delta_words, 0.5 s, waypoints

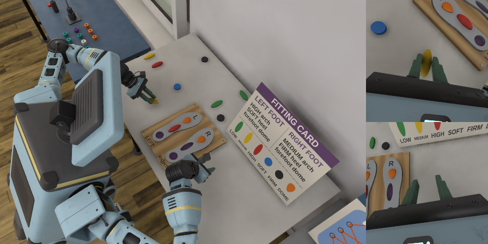R 72 1125 486, 53 73 43, 63 0 -78, 39. L -183 1191 866, 65 73 -23, -35 1 -94, 24. Base. Camera 1237, -2 85 52, 100 3 0

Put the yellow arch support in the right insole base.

R right 0 L right 86 up 27 near 130 ccw 27 tipright 1 close 9 B500500500
